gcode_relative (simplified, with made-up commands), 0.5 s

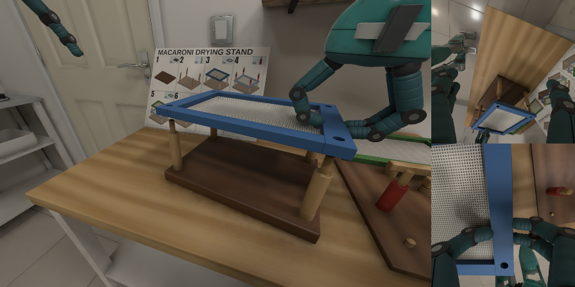R 422 -129 147, 11 3 -99, -37 -93 -7, 22, tips 0 -21 129, 12 18 131, -12 19 131. L 455 323 254, 2 -24 -97, 100 10 0, 126, tips 0 75 145, 12 -74 147, -12 -74 147. Base. Head 7 29. Camera 198 11 242, 87 10 -48, 12 -99 0

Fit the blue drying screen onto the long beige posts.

T1 G91 G1 X1.2 Y0.4 Z-0.4 A-1.8 B-0.3 C0.0 S7.4
